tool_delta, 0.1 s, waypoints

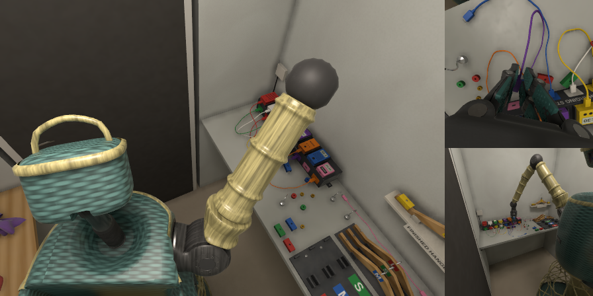R 336 1045 718, 0 100 -1, 11 1 99, 13. Base. Camera 1180, 5 81 58, 100 -6 0

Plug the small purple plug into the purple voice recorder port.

R497517501499500490487 B500500500
